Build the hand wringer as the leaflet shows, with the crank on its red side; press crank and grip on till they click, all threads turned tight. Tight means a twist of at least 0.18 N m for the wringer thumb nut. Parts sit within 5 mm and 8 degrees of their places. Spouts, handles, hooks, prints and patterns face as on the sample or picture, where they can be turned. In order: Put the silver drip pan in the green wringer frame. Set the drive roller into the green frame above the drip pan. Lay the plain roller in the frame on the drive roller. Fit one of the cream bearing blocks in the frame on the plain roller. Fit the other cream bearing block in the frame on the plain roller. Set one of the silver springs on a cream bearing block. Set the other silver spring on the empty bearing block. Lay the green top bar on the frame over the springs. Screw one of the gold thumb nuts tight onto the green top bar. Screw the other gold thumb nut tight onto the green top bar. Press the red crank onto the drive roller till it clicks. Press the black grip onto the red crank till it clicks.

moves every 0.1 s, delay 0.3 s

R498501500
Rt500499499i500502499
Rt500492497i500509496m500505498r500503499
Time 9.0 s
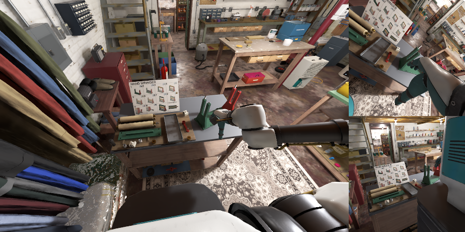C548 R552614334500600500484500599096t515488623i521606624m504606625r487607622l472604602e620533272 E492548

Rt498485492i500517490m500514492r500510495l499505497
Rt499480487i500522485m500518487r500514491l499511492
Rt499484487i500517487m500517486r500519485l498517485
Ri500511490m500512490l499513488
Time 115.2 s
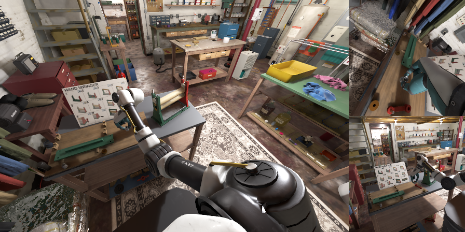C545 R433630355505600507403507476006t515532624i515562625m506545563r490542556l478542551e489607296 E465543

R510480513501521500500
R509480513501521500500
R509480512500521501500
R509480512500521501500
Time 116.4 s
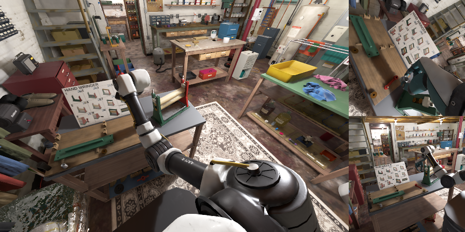C545 R446606370507600502417504556006t515532624i515562625m506545563r490542556l478542551e488604299 E465543

R510483512501521500500
R510485512501521500500
R510486512500521500500
R510487513500521500500
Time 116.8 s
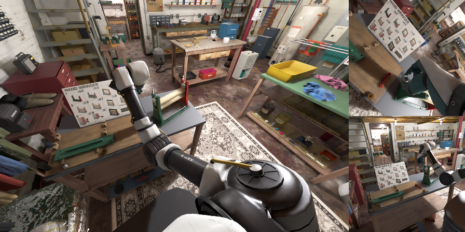C545 R451597376506600500440503580006t515532624i515562625m506545563r490542556l478542551e487600302 E465543

R510489513501521500500
R510491513501521500500
R510492512500522501500
R510494512500521501500
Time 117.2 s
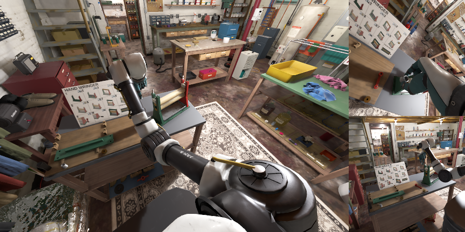C545 R455592380505600499462503592006t515532624i515562625m506545563r490542556l478542551e485595305 E465543

R510496512501521500500
R510497513501521500500
R510499512500521500500
R510500512500521501500
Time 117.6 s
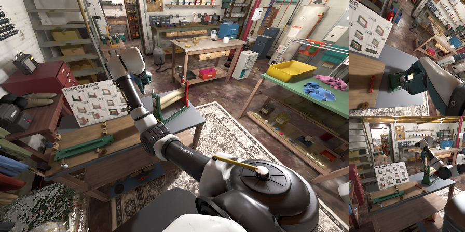C545 R460588386503600498494502600006t515532624i515562625m506545563r490542556l478542551e485591308 E465543

R510502512500521500500
R510503513501521500500
R510505512501521500500
R510506512501521501500
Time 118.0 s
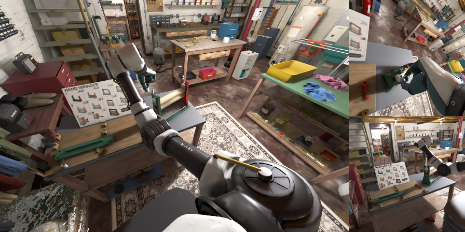C545 R464587391502600497523502597006t515532624i515562625m506545563r490542556l478542551e485586311 E465543

R510508512500521501500
R510511512500521501500
R509514511500519500500
R506517507501513500500
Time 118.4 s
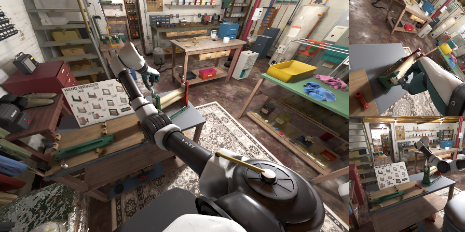C545 R468588395501600498547501588006t515532624i515562625m506545563r490542556l478542551e486582314 E465543

R503517503
R500512500500502500500
R499505499
hold
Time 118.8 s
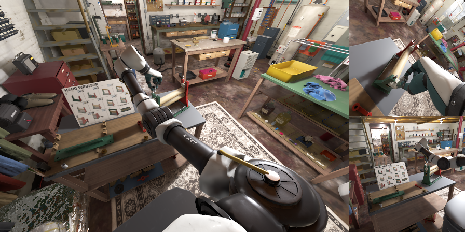C545 R472593400499600498570502572006t515532624i515562625m506545563r490542556l478542551e487577317 E465543

hold
hold
hold
hold
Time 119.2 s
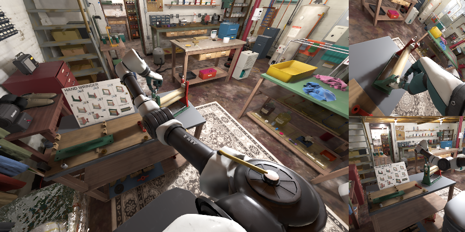C545 R472596401499600498571502570006t515532624i515562625m506545563r490542556l478542551e488578317 E465543

hold
hold
R499500498
hold
R499500498
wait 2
R500505499501500501500
R500509498
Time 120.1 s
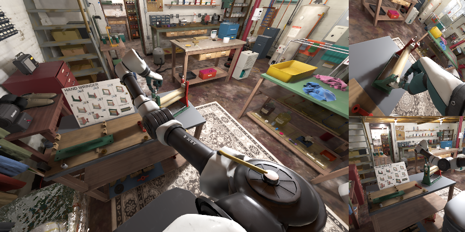C545 R472596400499600498571502570006t515532624i515562625m506545563r490542556l478542551e488579317 E465543

R500513499
R500513499
R499513499
R499513499
R499513500
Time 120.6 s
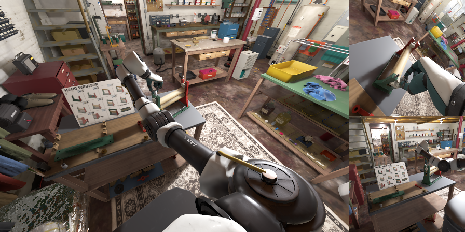C545 R472598400498600499571502570006t515532624i515562625m506545563r490542556l478542551e488581316 E465543

R499513500
R499511500
R499509499
R499506499
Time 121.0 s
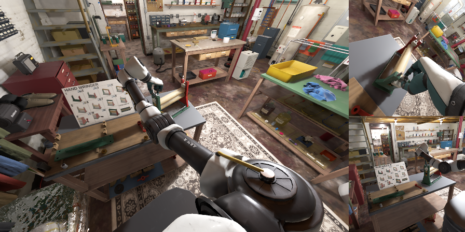C545 R472603400498600499571502571006t515532624i515562625m506545563r490542556l478542551e489584315 E465543

hold
hold
hold
hold
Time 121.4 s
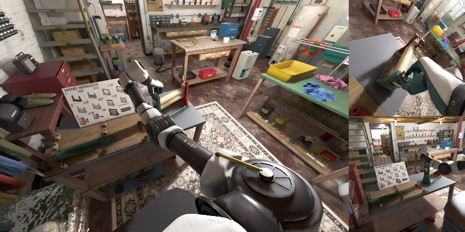C545 R472607400498600499571502570006t515532624i515562625m506545563r490542556l478542551e489586315 E465543

hold
Rt501508498i502491497r500501500
Rt500503499i500497499
Rt500499500i500501500r500499500
Rt500497500i500503500r500499500
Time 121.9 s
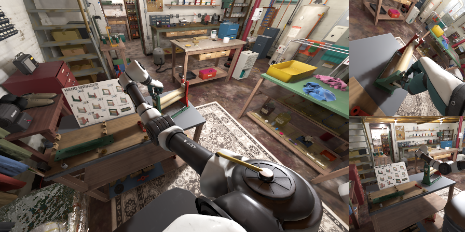C545 R472607400498600499571502571006t515532624i515562625m506545563r490542556l478542551e489586315 E465543

Rt500495500i500505500
Rt500494500i500506500m500499505r500500503l500499503
Rt500496500m500500506r500499504
Ri500502500m500500506r500499507l501498506
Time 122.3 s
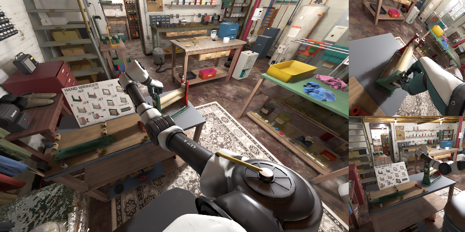C545 R472607400498600499571502571009t515530624i515564625m506545563r490542556l478542551e489586315 E465543

R499499499m500500503l501499503
R499492499m500500502r500500504
R499483500m500500502r500500502l500500502
R498474499501498500500m500500502r500500502
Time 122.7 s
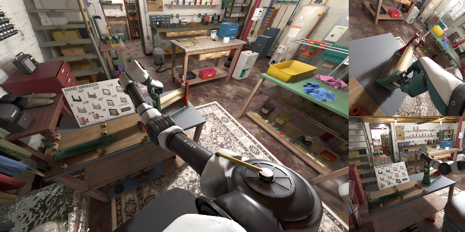C545 R472607400498600499571502571017t515525624i515570625m506544569r490541561l478540554e489586315 E465543

R495469497500495500500m500500502
R489468493500489500500m500500502l500500502
R483470490499484500500m500500502
R480476488499481499500m500500502
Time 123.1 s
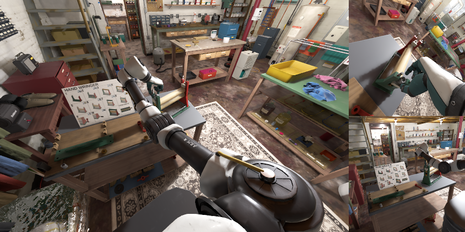C545 R472601400498600499570502571017t515525624i515570625m506544571r490540565l478539558e488583316 E465543

R479483487499481499500
R479501487499481500500
R479519488499481500500
R479534488499480500500
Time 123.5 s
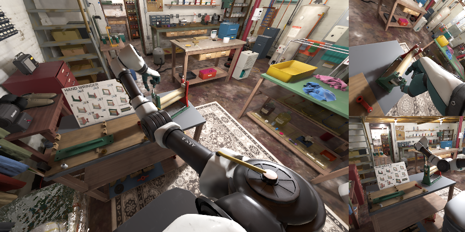C545 R468590397498600498558502581017t515524624i515570625m506544573r490540566l478539559e485580315 E465543

R479541488500480500500
R479545487500480500500
R479546488499481499500
R479546488499481499500
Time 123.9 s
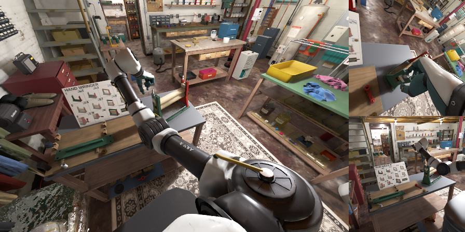C545 R460592392500600497535503594017t515524624i515570625m506544574r490540566l478539559e484586310 E465543

R479546488499481500500
R480547487499480500500
R479547488499480500500
R480546488500481500500
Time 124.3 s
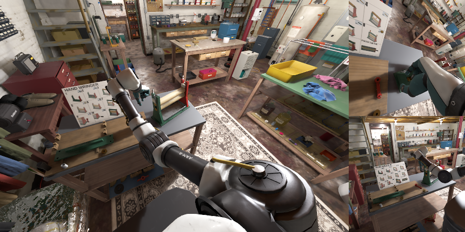C545 R451611387502600496505504600017t515524624i515570625m506544574r490540566l478539560e484597302 E465543

R482542490500483500500
R486533492500487500500
R490522495500491500500
R494512497
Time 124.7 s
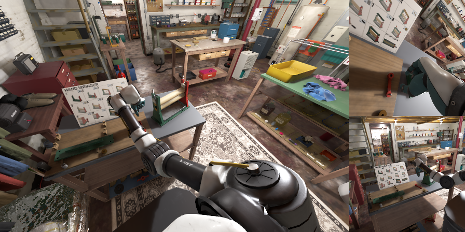C545 R444629382503600495478505597017t515524624i515570625m506544574r490540566l478539560e486605296 E465543

hold
hold
hold
B500500503
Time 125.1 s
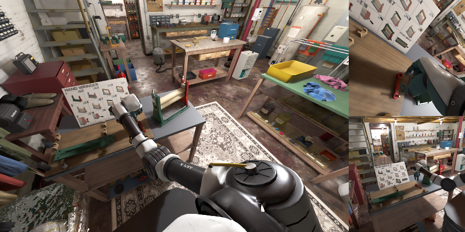C545 R440639380504600496465506593017t515524624i515570625m506544574r490540566l478539560e487607293 E465543

B500500511
B500500523
B499499536
B499499547
R502500499 B499499557
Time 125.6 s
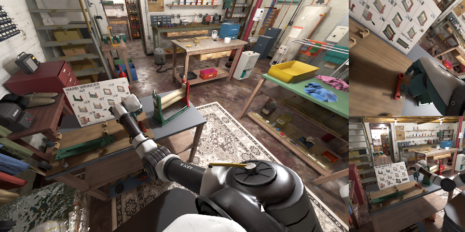C545 R440639380504600496465506593017t515524624i515570625m506544574r490540566l478539560e487607293 E465543

B499499564
B498498570
B498498573
B499499576
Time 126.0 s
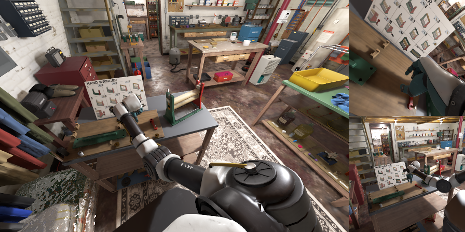C545 R441639380504600495465506593017t515524624i515570625m506544574r490540566l478539560e489607294 E465543

B499499576
B499498574
B499498570
B499499562
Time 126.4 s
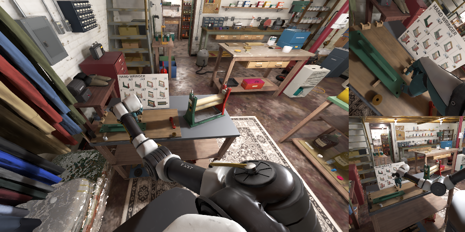C545 R441639380504600495465506593017t515524624i515570625m506544574r490540566l478539560e487608293 E465543

B499499555
B499499547
B500499535
B500500524
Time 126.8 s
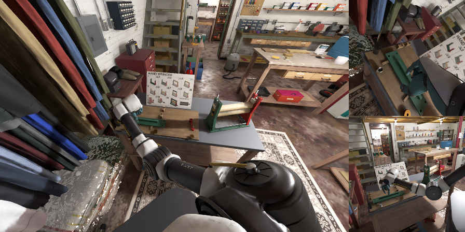C545 R441639380504600495465506593017t515524624i515570625m506544574r490540566l478539560e489607293 E465543

B500500511
hold
hold
hold
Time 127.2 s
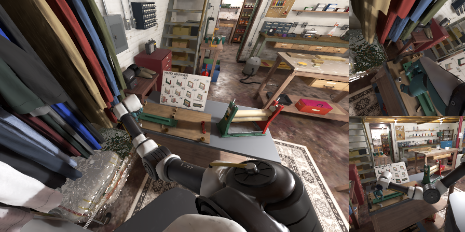C545 R441639380504600496465506593017t515524624i515570625m506544574r490540566l478539560e489607294 E465543

hold
hold
R501505501501498501500
R503510504501495501500
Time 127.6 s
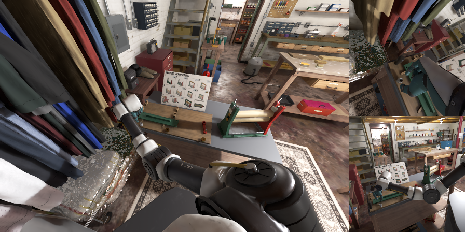C545 R441639380504600496465506593017t515524624i515570625m506544574r490540566l478539560e489608294 E465543

R506517508502491502500
R506520510503490503500
R505519508502491503500
R503514506502493502500
R502507503
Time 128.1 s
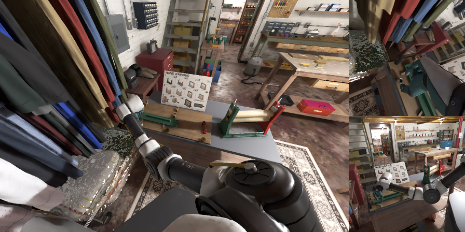C545 R442642382503600497459504591017t515524624i515570625m506544574r490540566l478539560e492609295 E465543

hold
hold
hold
hold
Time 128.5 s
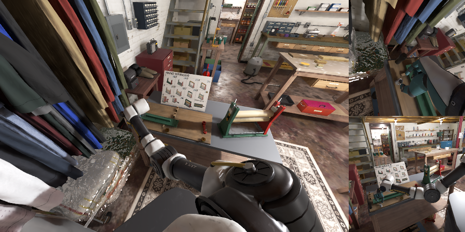C545 R443648385500600500450501587017t515524624i515570625m506544574r490540566l478539560e495611296 E465543

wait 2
R499507498
R499513498500499500500
R500518498
R500518499
R500516498
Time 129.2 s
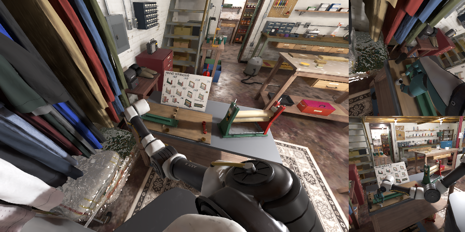C545 R443650385500600500450500587017t515524624i515570625m506544574r490540566l478539560e495611296 E465543

R500511498
R500506499
hold
hold
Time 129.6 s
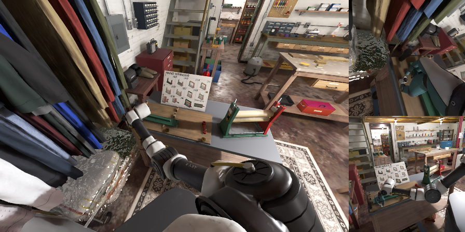C545 R444656385500600499449501586017t515524624i515570625m506544574r490540566l478539560e496612296 E465543

hold
hold
hold
R500499499
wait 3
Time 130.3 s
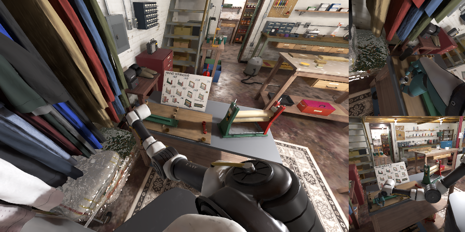C545 R444657385500600500449501586017t515524624i515570625m506544574r490540566l478539560e496612296 E465543

Rt500504500i500496500
hold
Rt500504500i500496500
Rt500504500i500496500
Ri500496500
Rt500503500i500495500
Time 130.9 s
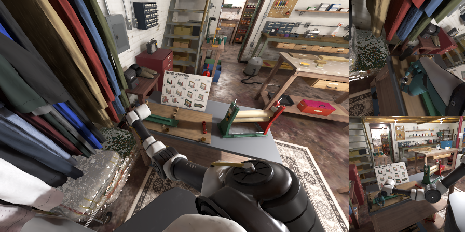C545 R444657385500600500449500586013t515527624i515567625m506544574r490540566l478539560e496612296 E465543

Rt500501500i500498500
Rt500505498i500495498m500500499r500500499l501500499
Rt501510497i501491497m500500497r500500497l501500497
Rt501511497i502490497
R500498499t501511497i502490497m500500497r500500497l501500497
R500494499m500500497r500500497
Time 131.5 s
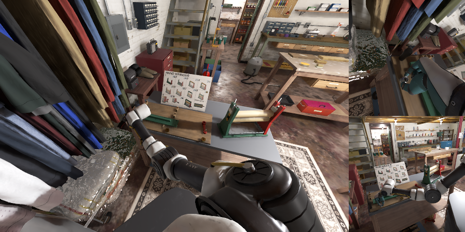C545 R444657385500600500449500586008t515530624i515563626m506544574r490540566l478539559e496612296 E465543

R500487498t500507498i500493498m500500497l500500498
R499480498t500504499i500496499m500500497r500500497l500500498
R499476499m500500497r500501498l500501498
R499477499
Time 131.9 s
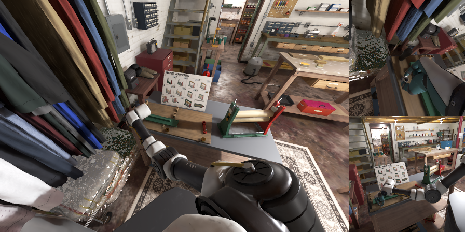C545 R444656385500600500449501586007t515531624i516562625m507544570r490540562l479539556e496612296 E465543

R500484499l500501500
hold
hold
R500500499
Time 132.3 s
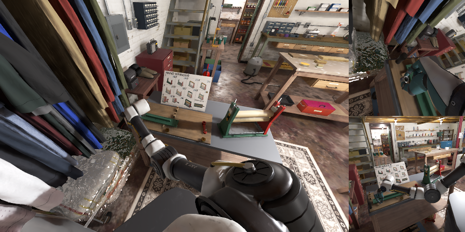C545 R444648385500600500450500586007t515531624i515563625m507544567r490541559l479540553e496611296 E465543

hold
hold
B498498500
B491492499
B481485499
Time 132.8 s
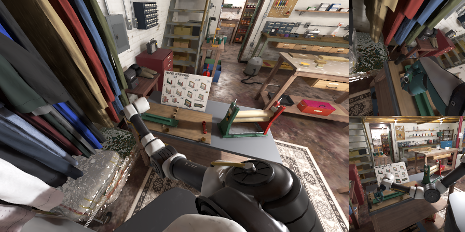C545 R444646385500600500449501586007t515531624i515563625m507544566r490541559l479541554e495611296 E465543

B473479498
B468475498
B468475497
B472478498
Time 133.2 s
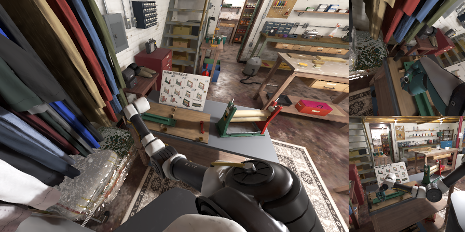C545 R445646384501600500450501586007t515531624i515563625m507544566r490541559l479541554e496611296 E465543

B479483498
B488491499
hold
hold
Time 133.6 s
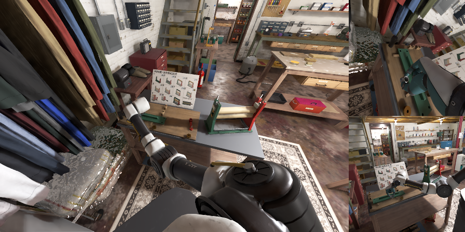C545 R443645385500600500449500586007t515531624i515563625m507544566r490541559l479541554e494611297 E465543

hold
hold
hold
hold
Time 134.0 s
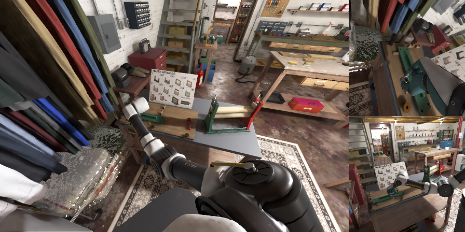C545 R443646385500600500449501586007t515531624i515563625m507544566r490541559l479541554e495610296 E465543

hold
hold
hold
hold
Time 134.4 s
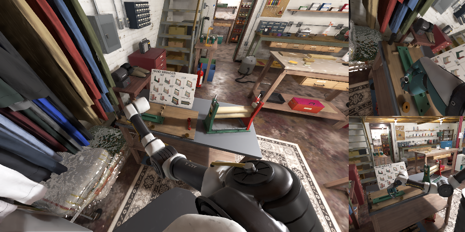C545 R444646385500600500449500586007t515531624i515563625m507544566r490541559l479541554e495611296 E465543

hold
R508498503501503499500
R518496507501507498500
R532493513502511496500
